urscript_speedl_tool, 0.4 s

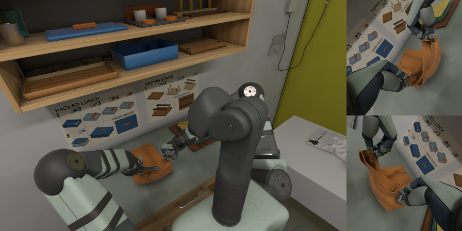R -69 670 639, -10 99 -3, -77 -6 63, 1, tips 13 31 106, 17 44 106, 4 45 105, -11 39 102. L -177 669 561, 6 99 8, 21 7 -98, 0, tips 7 -36 103, 16 -45 106, 3 -49 104, -11 -40 102. Base. Camera 800, -3 55 83, 100 6 0

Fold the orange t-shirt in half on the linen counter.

speedl(in_tool([-0.003, 0.005, 0.003, 0.01, 0.00, 0.00]), a=5) # right
rq_move(255) # right
set_thumb([0.000, 0.000, 0.000]) # right
set_index([0.000, 0.000, 0.000]) # right
set_middle([0.000, 0.000, 0.000]) # right
set_ring([0.000, 0.000, 0.000]) # right
speedl(in_tool([-0.002, -0.005, 0.003, -0.01, 0.00, 0.00]), a=5) # left
rq_move(255) # left
set_thumb([0.000, 0.000, 0.000]) # left
set_index([0.000, 0.000, 0.000]) # left
set_middle([0.000, 0.000, 0.000]) # left
set_ring([0.000, 0.000, 0.000]) # left
set_base([0.115, -0.004, 0.000])
